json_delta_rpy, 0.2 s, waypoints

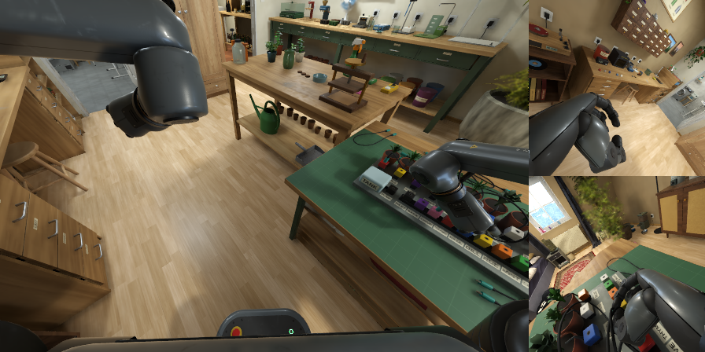R 346 -604 91, 7 -84 -54, -97 6 -23, 0, tips 16 37 107, 24 50 109, 6 44 66, -13 41 59. L 507 242 344, 90 19 -40, 31 -91 27, 5, tips 17 -31 108, 25 -61 109, 6 -44 75, -13 -40 66. Base. Head -1 47. Camera 130 -2 527, 68 -2 -74, -3 -100 0

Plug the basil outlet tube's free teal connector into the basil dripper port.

{"right": {"position": {"x": -0.2, "y": 0.1, "z": 0.1}, "rotation": {"roll": 0.1, "pitch": 0.0, "yaw": 0.0}, "thumb": {"thumb_x": 2.2, "thumb_y": 4.4, "thumb_z": -2.0}, "index": {"index_x": 0.1, "index_y": -4.3, "index_z": -2.7}, "middle": {"middle_x": 0.0, "middle_y": 0.4, "middle_z": -0.1}, "ring": {"ring_x": 0.1, "ring_y": 0.1, "ring_z": 0.0}}, "left": {"position": {"x": -0.1, "y": -0.1, "z": -0.1}, "thumb": {"thumb_x": 0.3, "thumb_y": -0.4, "thumb_z": -0.3}, "index": {"index_x": 0.6, "index_y": 0.0, "index_z": 0.0}, "middle": {"middle_x": 0.0, "middle_y": 0.1, "middle_z": 0.1}, "ring": {"ring_x": -0.1, "ring_y": -0.1, "ring_z": -0.1}}}
